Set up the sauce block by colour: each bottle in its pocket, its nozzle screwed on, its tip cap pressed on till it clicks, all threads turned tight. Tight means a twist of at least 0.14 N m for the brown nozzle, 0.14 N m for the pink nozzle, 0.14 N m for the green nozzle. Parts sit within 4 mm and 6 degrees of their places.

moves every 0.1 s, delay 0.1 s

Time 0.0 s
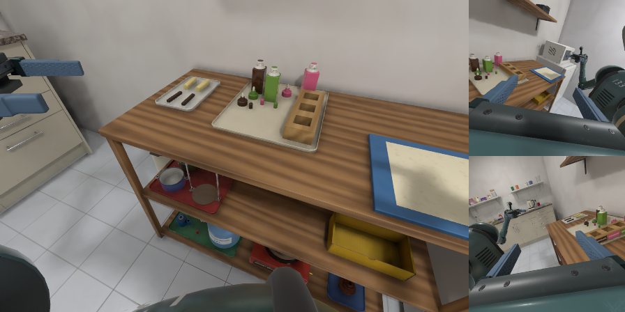C543 R585532291417507555556508583110e613595232 L446529315598507520520496402110e382581254 E512543

hold
B500501497
B502502491
B504505481
B506507471
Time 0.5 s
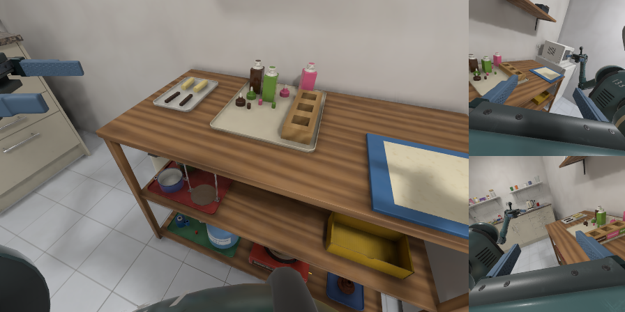C542 R585532291417507555556508583110e613595233 L446529315598507520520497402110e382581253 E512543

B507510462
B509512454
B510514445
B512515438
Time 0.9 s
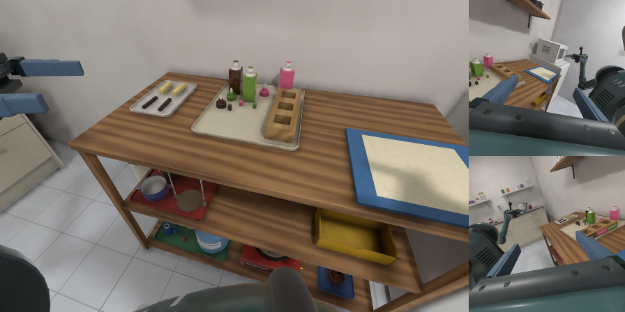C543 R585532291417507555556508583110e614595234 L446529315598507520520496402110e382581251 E512543

B514517432
B515518427
B516519422
B516520418
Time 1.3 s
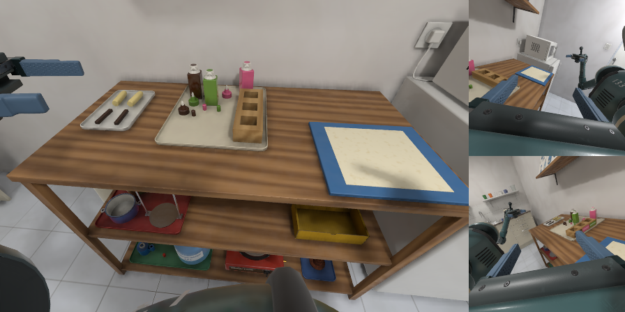C543 R585532291417507555556508583110e614595234 L446529315598507520520496402110e383581250 E512543

B517521416
B517521416
B517521416
B516520417
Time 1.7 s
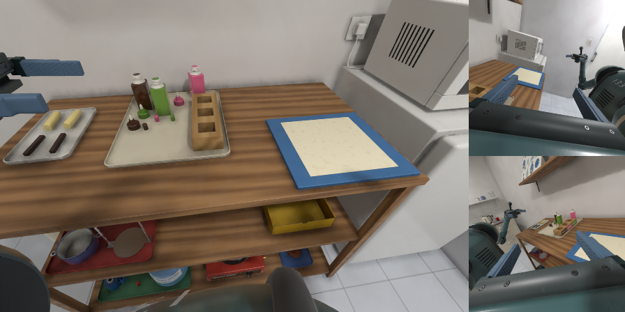C543 R585532291417507555556508583110e614595234 L446529315598507520520496402110e382581250 E512543

B516520419
B516519423
B515518428
B513516433
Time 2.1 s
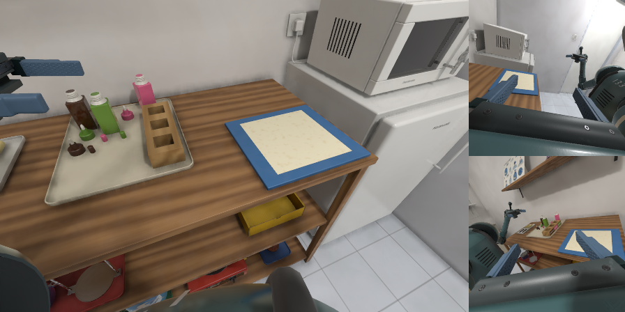C543 R585532291417507555556508583110e614595234 L446529315598507520520496402110e382581250 E512543

B511515440
B510513447
B509511455
B507509464
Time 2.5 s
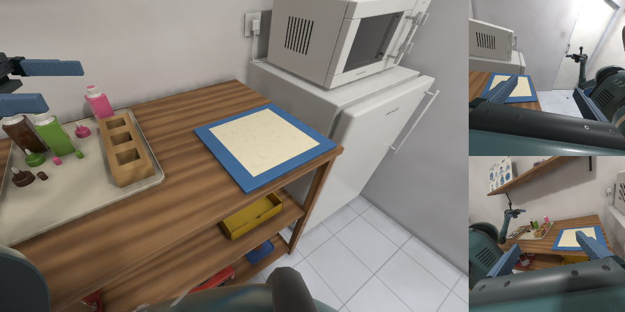C543 R585532291417507555556508583110e614595233 L446529315598507520520496402110e382581252 E512543

B505507473
B503505483
B501502492
hold
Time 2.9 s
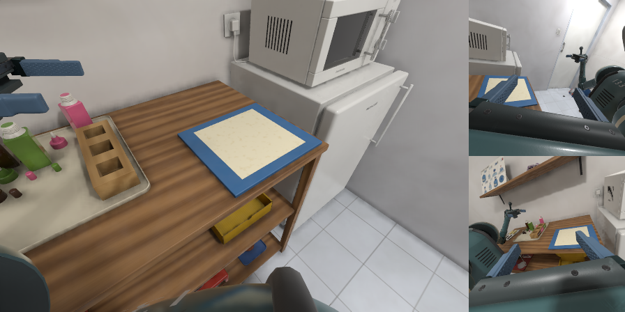C543 R585532291417507555556508583110e613595232 L446529315598507520520496402110e382581254 E512543

hold
hold
hold
E506499
E528495
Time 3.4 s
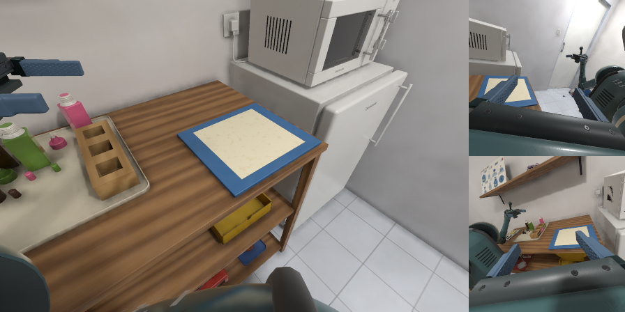C543 R585532291417507555556508583110e613595232 L446529315598507520520496402110e382581254 E512543

E560489
E595483
E621478
E632476
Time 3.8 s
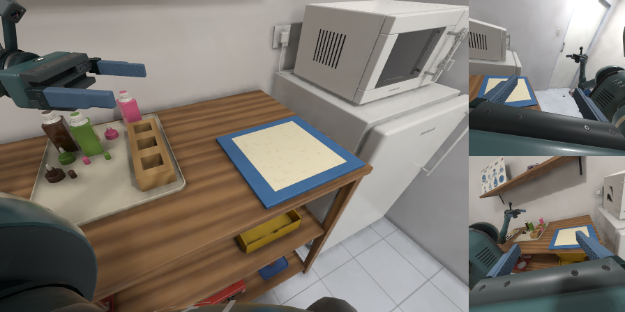C540 R599533267434507574575508566110e611596203 L470530326600507495495496400110e393582283 E527540

E627477
E606481
E571487
hold
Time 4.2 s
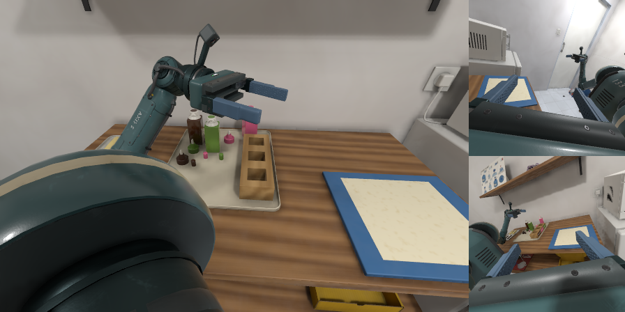C535 R606536214479507597597508521110e585599153 L523532328584507446447496416110e435584329 E556535

hold
hold
hold
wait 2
L498504509501493503460
